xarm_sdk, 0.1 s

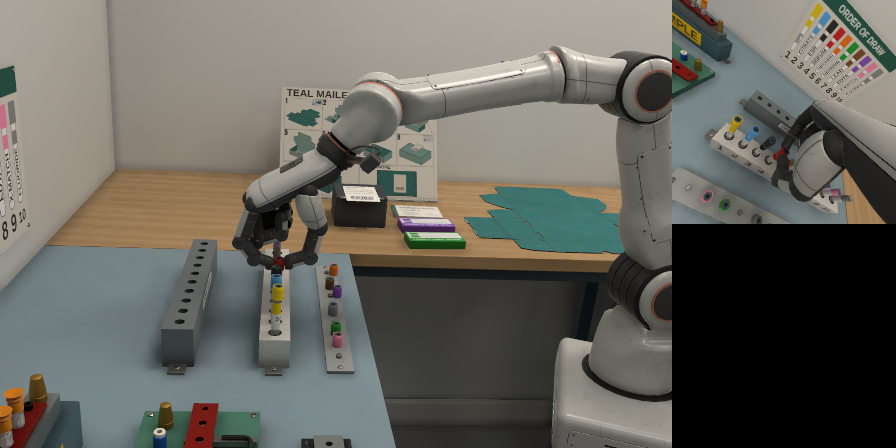R 639 299 100, 1 -1 -100, 92 39 1, 3, tips 24 49 154, 26 82 157, 9 64 89, -15 61 80, -31 60 72. Camera 268 1184 514, 29 -90 -33, -95 -32 6
arm.set_servo_cartesian([639.2, 299.2, 99.8, 179.6, 1.1, 112.8])
arm.set_gripper_position(18)
arm.move_thumb(24.5, 48.9, 154.1)
arm.move_index(25.8, 81.9, 156.7)
arm.move_middle(9.3, 64.4, 89.0)
arm.move_ring(-14.6, 60.6, 79.9)
arm.move_little(-31.4, 59.8, 72.1)

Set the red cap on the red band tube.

arm.set_servo_cartesian([638.9, 299.4, 98.8, 179.6, 1.1, 112.8])
arm.set_gripper_position(28)
arm.move_thumb(24.6, 48.6, 154.0)
arm.move_index(24.8, 83.9, 156.7)
arm.move_middle(9.3, 64.5, 89.0)
arm.move_ring(-14.8, 60.2, 80.2)
arm.move_little(-30.9, 59.8, 71.9)
